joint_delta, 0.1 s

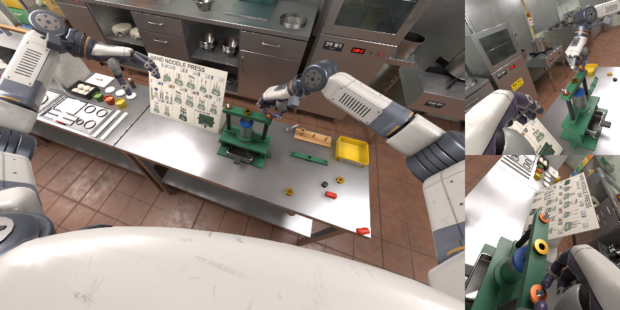R joints 69 31 -73 84 81 -58 -16, 608 -50 1023, 0 0 -100, 45 90 0, 8, tips 16 30 106, 18 62 109, 7 45 64, -10 42 58, -22 41 52. L joints 54 58 -33 67 116 -88 -44, 567 375 1143, -15 -42 -90, -59 76 -26, 90, tips 15 6 124, 20 -99 125, 4 -99 125, -12 -99 121, -28 -99 105. Torso joints 808. Base. Head 9 58. Camera 118 11 1505, 52 8 -85, 16 -99 0

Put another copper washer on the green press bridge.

R495498498497497506498496t500502498i500495498m500500500r500500500l501499501 L500500500499500500499501t500500500i500499500m500501500l500501500 B500500500 E500500
